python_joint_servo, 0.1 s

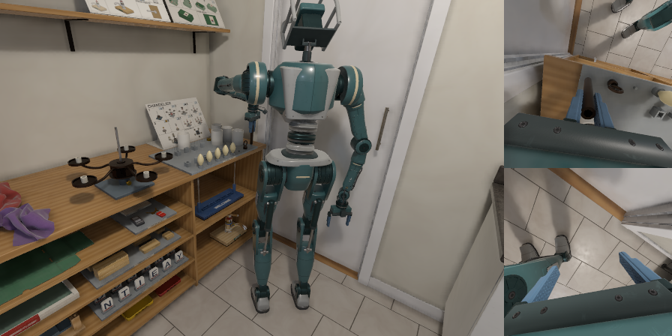R joints 1 27 -83 35 -156 9 60, 83 -329 482, 0 0 -100, 0 -100 0, 110. L joints 81 26 -102 73 -93 72 95, 537 146 921, 0 0 -100, -72 69 0, 19. Torso joints 499. Base. Camera -1182 400 1421, 90 -14 -41, -13 -99 5
right.servo_j([0.021, 0.468, -1.457, 0.611, -2.717, 0.165, 1.045])
right.gripper.move(0.110)
left.servo_j([1.408, 0.450, -1.786, 1.270, -1.627, 1.254, 1.653])
left.gripper.move(0.019)
torso.move(0.499)
base.move(0.000, 0.000, 0.000)

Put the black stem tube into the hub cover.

right.servo_j([0.018, 0.473, -1.450, 0.621, -2.725, 0.170, 1.047])
left.servo_j([1.491, 0.473, -1.794, 1.325, -1.574, 1.300, 1.669])
left.gripper.move(0.010)
